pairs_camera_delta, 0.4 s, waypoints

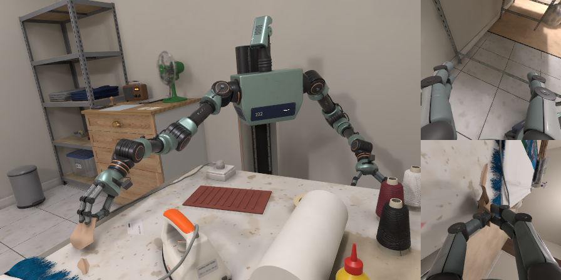R -332 214 759, -33 77 -54, -36 -64 -68, 0, tips 0 -7 146, 12 5 147, -12 5 147. L 681 209 1177, -16 75 -65, -98 -4 20, 126, tips 0 75 145, 12 -74 147, -12 -74 147. Camera 1162, -10 -96 -26

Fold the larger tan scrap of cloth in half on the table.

R: position x=+2 y=+7 z=+5 rotation rx=-0.1 ry=+0.0 rz=+0.1 grip=+1 thumb thumb_x=+0 thumb_y=+7 thumb_z=-3 index index_x=+0 index_y=-6 index_z=-2 middle middle_x=+0 middle_y=-6 middle_z=-3 | L: position x=+0 y=+0 z=+0 rotation rx=-0.1 ry=+0.0 rz=+0.0
